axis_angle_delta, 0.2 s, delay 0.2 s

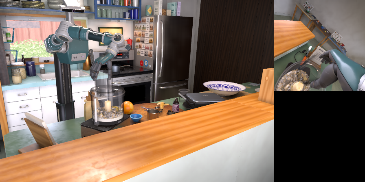R 670 -258 366, -3 -11 -99, -9 -99 11, 78, tips 13 0 125, 20 99 126, 3 88 126, -12 89 121, -28 91 109. Base. Camera 1497 -1021 612, -59 76 -27, 79 62 1

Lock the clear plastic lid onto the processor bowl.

position: -0.2 -0.4 -0.5; rotation: 0.08 -0.20 -0.98 3.0; gripper: 6.4; thumb: 1.9 3.1 -0.1; index: -0.6 -0.8 0.2; middle: 0.0 -1.3 -0.2; ring: 0.0 0.1 0.0; little: 0.0 0.0 0.0
base: 0.0 0.0 0.0
